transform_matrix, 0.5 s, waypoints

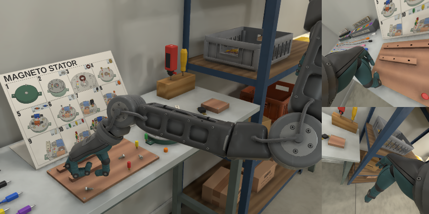R 384 -29 169, 0 0 -100, 100 1 0, 96, tips 15 -12 123, 21 106 124, 4 106 125, -13 107 122. L 170 778 39, 0 0 -100, -24 -97 0, 16, tips 17 -25 106, 17 -69 108, 7 -43 74, -10 -40 66. Base. Camera -501 780 529, 88 -25 -41, -27 -96 1
right matrix: -0.008 1.000 -0.004 0.384 1.000 0.008 0.000 -0.029 0.000 -0.004 -1.000 0.169; gripper: 0.096; thumb: 0.015 -0.012 0.123; index: 0.021 0.106 0.124; middle: 0.004 0.106 0.125; ring: -0.013 0.107 0.122
left matrix: 0.970 -0.242 -0.002 0.170 -0.242 -0.970 0.003 0.778 -0.003 -0.002 -1.000 0.039; gripper: 0.016; thumb: 0.017 -0.025 0.106; index: 0.017 -0.069 0.108; middle: 0.007 -0.043 0.074; ring: -0.010 -0.040 0.066
base: 0.000 0.000 0.000

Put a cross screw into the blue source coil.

left matrix: 0.878 -0.479 -0.002 0.349 -0.479 -0.878 0.000 0.686 -0.001 0.001 -1.000 0.046; index: 0.017 -0.068 0.108
